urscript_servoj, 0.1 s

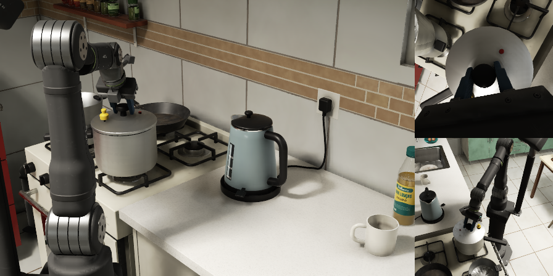R joints -90 9 95 -4 49 8, 33 519 206, 5 46 -89, 99 -12 0, 41. Camera 404 -1086 819, -7 91 -40, 100 7 -1
servoj([-1.5663, 0.1560, 1.6583, -0.0636, 0.8524, 0.1445])
rq_move(160)

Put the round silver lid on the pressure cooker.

servoj([-1.5655, 0.1603, 1.6669, -0.0623, 0.8395, 0.1442])
rq_move(183)
